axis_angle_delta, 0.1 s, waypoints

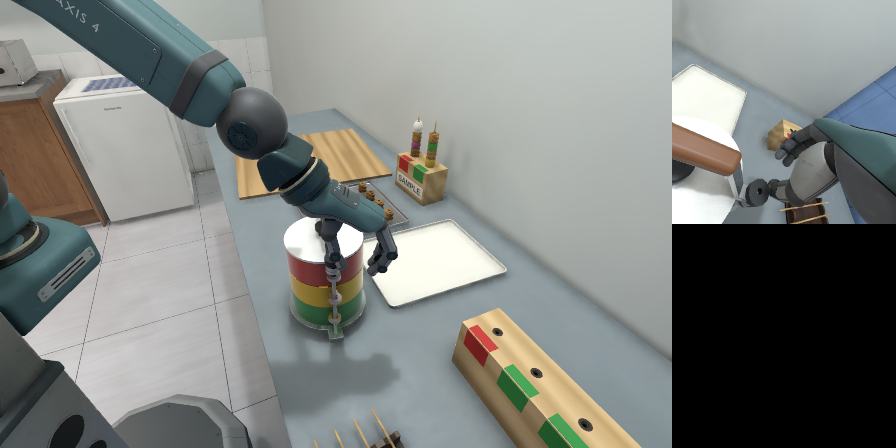R 89 -569 1044, 0 0 -100, 2 -100 0, 28, tips 13 28 123, 24 71 125, 7 71 125. Base. Camera -285 -603 1382, 80 13 -58, 14 -99 -2

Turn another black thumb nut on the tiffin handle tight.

position: -0.9 0.8 -0.1; rotation: 0.38 -0.12 0.91 0.2; gripper: 3.7; thumb: -0.1 -0.9 0.1; index: 0.0 0.1 0.0
base: 0.0 0.0 0.0
